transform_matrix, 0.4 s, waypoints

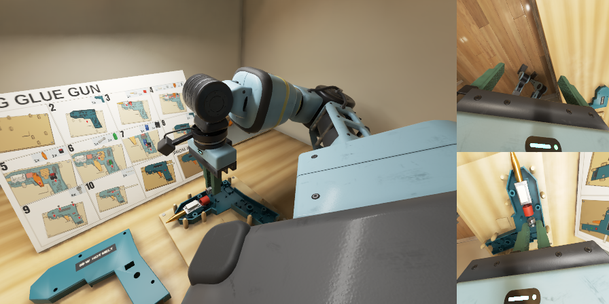R 341 -378 58, 0 -1 -100, 85 -53 0, 15. L 456 252 166, 0 0 -100, 41 -91 0, 110. Base. Head -70 34. Camera 197 -84 369, 28 -78 -55, -94 -34 0
right matrix: 0.528 0.849 -0.002 0.341 0.849 -0.528 -0.007 -0.378 -0.007 0.002 -1.000 0.058; gripper: 0.015
left matrix: 0.912 0.410 0.000 0.456 0.410 -0.912 -0.001 0.252 0.000 0.001 -1.000 0.166; gripper: 0.110
base: 0.000 0.000 0.000
head: -1.226 0.585

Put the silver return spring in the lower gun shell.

right matrix: 0.528 0.849 0.006 0.338 0.849 -0.528 -0.004 -0.378 0.000 0.007 -1.000 0.048; gripper: 0.010
left matrix: 0.912 0.410 0.001 0.455 0.410 -0.912 -0.001 0.252 0.000 0.001 -1.000 0.166
